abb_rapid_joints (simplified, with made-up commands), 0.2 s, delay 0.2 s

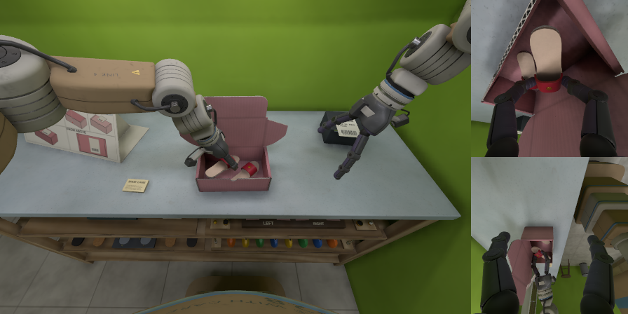R joints 115 44 -105 99 -71 27 -28, 414 -237 183, 1 35 -94, -100 4 0, 126, tips 0 -75 146, 0 74 147. L joints 98 6 -107 83 -57 -2 33, 470 27 68, 24 -25 -94, 72 70 0, 39, tips 0 27 146, 0 -28 146. Torso joints 487. Base. Head 0 50. Camera 100 -3 532, 64 0 -77, 0 -100 0
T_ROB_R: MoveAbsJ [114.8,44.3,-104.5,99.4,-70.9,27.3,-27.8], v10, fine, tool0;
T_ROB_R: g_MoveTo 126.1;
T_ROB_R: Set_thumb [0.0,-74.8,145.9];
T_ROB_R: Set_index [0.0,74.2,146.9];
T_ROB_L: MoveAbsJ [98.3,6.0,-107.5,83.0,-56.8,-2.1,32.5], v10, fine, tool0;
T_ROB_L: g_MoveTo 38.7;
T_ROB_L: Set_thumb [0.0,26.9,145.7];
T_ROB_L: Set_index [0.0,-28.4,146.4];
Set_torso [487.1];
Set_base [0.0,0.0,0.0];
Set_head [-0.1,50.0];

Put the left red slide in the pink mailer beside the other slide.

T_ROB_R: MoveAbsJ [114.8,44.4,-104.5,99.4,-70.9,27.3,-27.9], v10, fine, tool0;
T_ROB_R: Set_thumb [0.0,-74.8,145.2];
T_ROB_R: Set_index [0.0,74.3,146.8];
T_ROB_L: MoveAbsJ [92.6,5.4,-110.0,80.0,-52.4,-6.0,29.3], v150, fine, tool0;
T_ROB_L: g_MoveTo 24.1;
T_ROB_L: Set_thumb [0.0,13.7,142.1];
T_ROB_L: Set_index [0.0,-9.1,140.9];
Set_base [0.0,-0.1,0.0];
